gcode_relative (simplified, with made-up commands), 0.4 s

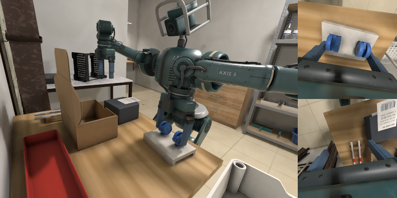R 380 -170 176, 0 0 -100, 0 100 0, 110. L 359 256 54, 10 -1 -99, 12 99 0, 108. Base. Camera 693 504 296, -64 -70 -31, -75 66 8

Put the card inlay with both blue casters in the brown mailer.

T2 G91 G1 X0.0 Y-0.2 Z-9.1
